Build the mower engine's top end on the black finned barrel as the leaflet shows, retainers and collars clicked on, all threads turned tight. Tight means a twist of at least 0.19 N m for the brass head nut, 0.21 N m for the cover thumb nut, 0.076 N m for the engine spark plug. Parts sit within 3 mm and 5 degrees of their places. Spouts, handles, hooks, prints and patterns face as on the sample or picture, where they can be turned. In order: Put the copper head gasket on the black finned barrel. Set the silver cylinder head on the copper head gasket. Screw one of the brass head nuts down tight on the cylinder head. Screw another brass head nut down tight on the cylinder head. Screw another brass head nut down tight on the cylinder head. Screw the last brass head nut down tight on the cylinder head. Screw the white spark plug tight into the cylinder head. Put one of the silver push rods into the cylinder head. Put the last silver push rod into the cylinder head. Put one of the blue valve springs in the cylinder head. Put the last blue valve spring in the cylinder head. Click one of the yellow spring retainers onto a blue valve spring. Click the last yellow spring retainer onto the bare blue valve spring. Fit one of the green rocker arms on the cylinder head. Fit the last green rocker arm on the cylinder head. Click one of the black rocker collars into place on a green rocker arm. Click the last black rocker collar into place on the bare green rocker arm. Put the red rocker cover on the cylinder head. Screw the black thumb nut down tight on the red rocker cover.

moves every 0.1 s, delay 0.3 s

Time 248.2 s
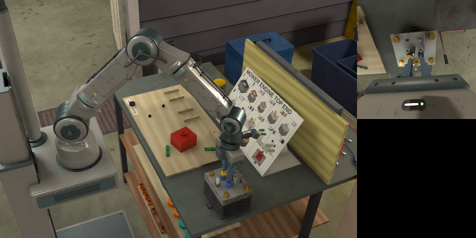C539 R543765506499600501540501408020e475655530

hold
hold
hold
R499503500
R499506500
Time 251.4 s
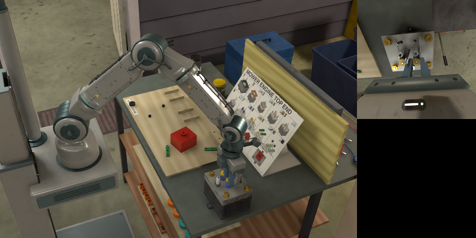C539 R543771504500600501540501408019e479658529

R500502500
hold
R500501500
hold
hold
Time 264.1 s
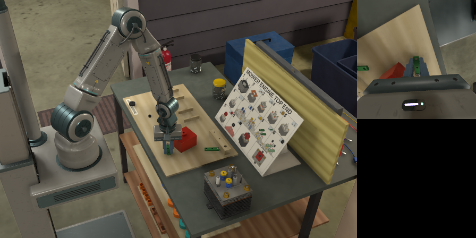C539 R489796568500600501400500491014e458656575

R534470471500463500500
R535475470499462500500
R535478470499461500500
R535480470500461500500e513498477
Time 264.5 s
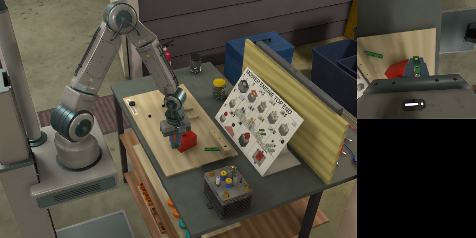C539 R500780559499600501413500451014e454648565

R536482470500461500500
R536484469500461499500
R537485468500461499500
R537485467500462500500
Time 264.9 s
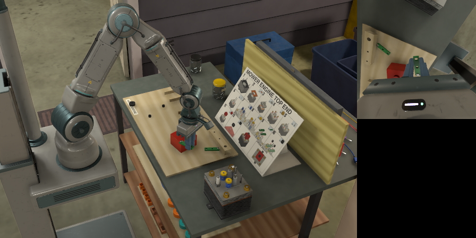C539 R512772548499600501445500417014e457646557

R539487467500462500500
R541488465500464500500
R541490464500468500500
R538493467500479500500
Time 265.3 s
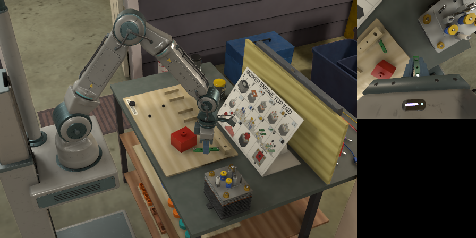C539 R527766536499600501495501400014e464648547

R532497472500490499500
R522500482
R512502490
R504502497500500500500
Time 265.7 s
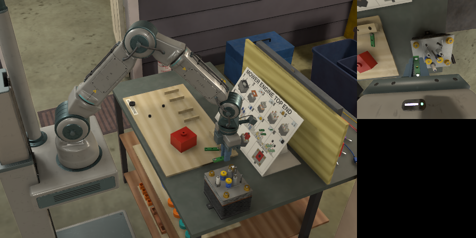C539 R543762522499600501537501407014e473653537

hold
hold
R500502500
R500505500
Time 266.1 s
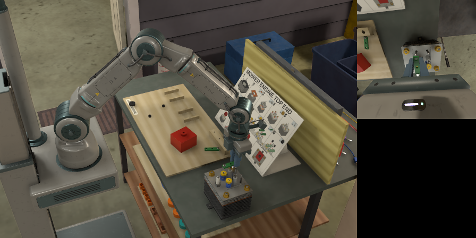C539 R549762517500600501539501408014e478657534

R500508500
R499509500
R499511500
R500512500
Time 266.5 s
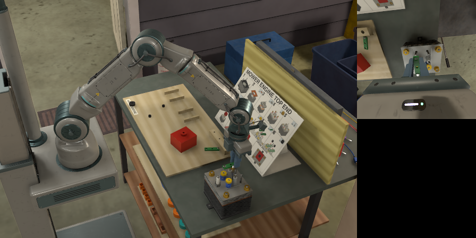C539 R549764517500600501540501408014e478657534

R500509500
hold
hold
hold
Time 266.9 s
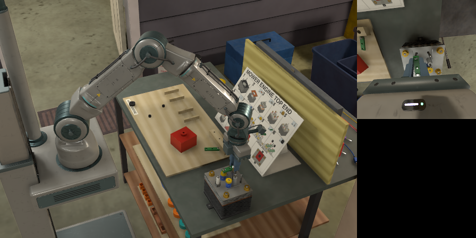C539 R549768517499600501540501408014e480659534

hold
R500500500500500500510
R500500500500500500508
hold
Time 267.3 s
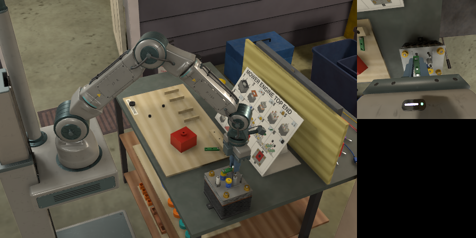C539 R549769517500600501540501408014e480659533

hold
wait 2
R500496500
R499492502
R496487512500501500500
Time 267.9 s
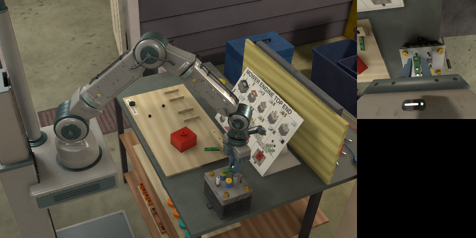C539 R549769517500600501540501408022e480659533

R492486526500503500500e487489518
R487493544500506500500
R483503556500509500510
R480513561500511500500
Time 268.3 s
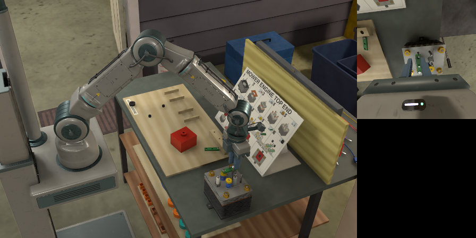C539 R548765520500600501539501408022e478658534

R480517561500513500500
R481520560500513500500
R482523560500513501500
R482528557500512501500
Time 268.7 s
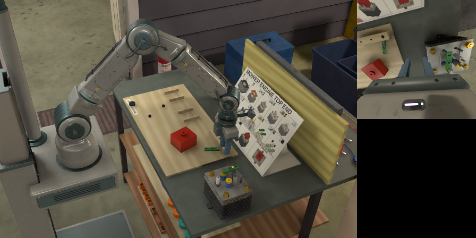C539 R541767541500600501526501404032e473654546

R483533553500511500500
R486536543500508500500
R490534532500505500500
R495526517
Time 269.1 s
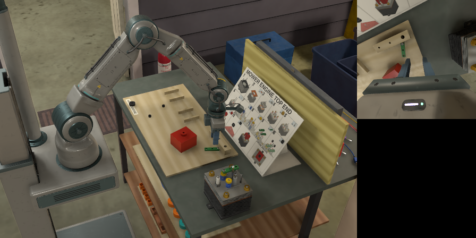C539 R534777565499600500509500400032e471657559

R499515506
R500506500
R500502500
hold
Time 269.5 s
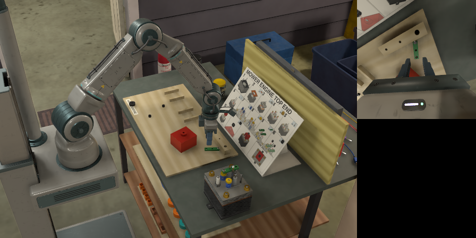C539 R530789576499600500502500400032e473665569

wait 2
R500508500
R500517500
R500522499
R500520499
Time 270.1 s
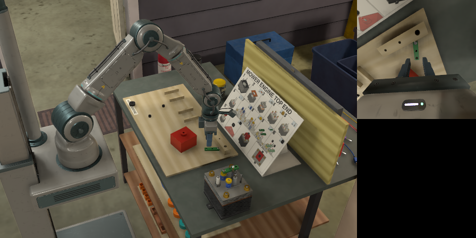C539 R530790576499600500503500400032e473666569

R500515500
R500510501
R500505500
hold
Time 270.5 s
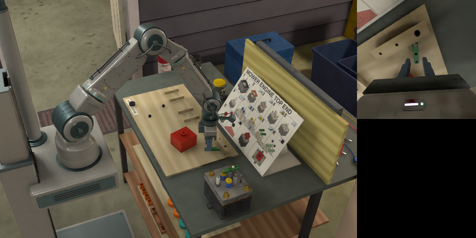C539 R530797576499600500502500400032e477670570

hold
hold
R500500500501500500478
hold
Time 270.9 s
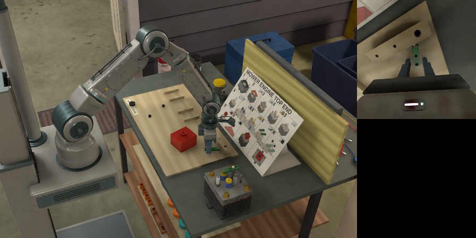C539 R530800576499600500503500400032e478672570

hold
hold
R500500500500500500495
hold
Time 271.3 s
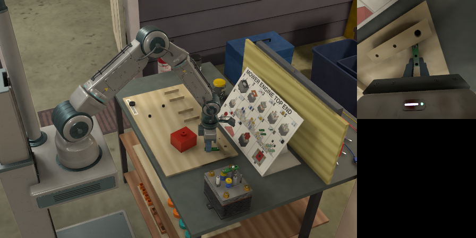C539 R530800576499600501503501400014e478672569

hold
R500496500e496499504
R501490499500501500500e494495504
R502477496500505500500e489487500
R503466491500512500500e486480496
R505458484500523500500e483478495
R507456478500533500500e483479495
